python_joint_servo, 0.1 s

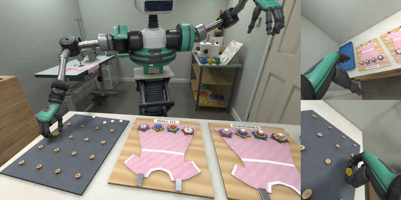R joints 81 91 -99 99 -130 37 -121, 474 -532 827, 4 -1 -100, 89 -45 4, 32, tips 15 23 124, 24 70 125, 6 70 126, -10 40 66, -21 39 60. L joints 17 110 19 103 106 -77 20, 447 396 1220, 0 0 -100, -100 0 0, 96, tips 15 12 123, 21 -106 124, 4 -106 125, -13 -107 122, -28 -104 102. Torso joints 248. Base. Camera 1083 -152 1264, -89 10 -45, 13 99 -3
right.servo_j([1.411, 1.587, -1.720, 1.728, -2.272, 0.654, -2.104])
right.gripper.move(0.032)
right.move_thumb(0.015, 0.023, 0.124)
right.move_index(0.024, 0.070, 0.125)
right.move_middle(0.006, 0.070, 0.126)
right.move_ring(-0.010, 0.040, 0.066)
right.move_little(-0.021, 0.039, 0.060)
left.servo_j([0.296, 1.919, 0.337, 1.805, 1.842, -1.349, 0.341])
left.gripper.move(0.096)
left.move_thumb(0.015, 0.012, 0.123)
left.move_index(0.021, -0.106, 0.124)
left.move_middle(0.004, -0.106, 0.125)
left.move_ring(-0.013, -0.107, 0.122)
left.move_little(-0.028, -0.104, 0.102)
torso.move(0.248)
base.move(0.000, 0.000, 0.000)

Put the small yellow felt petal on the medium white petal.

right.servo_j([1.407, 1.585, -1.722, 1.728, -2.281, 0.651, -2.094])
right.gripper.move(0.033)
right.move_index(0.024, 0.071, 0.125)
right.move_ring(-0.010, 0.040, 0.065)
left.servo_j([0.295, 1.919, 0.337, 1.804, 1.842, -1.349, 0.341])
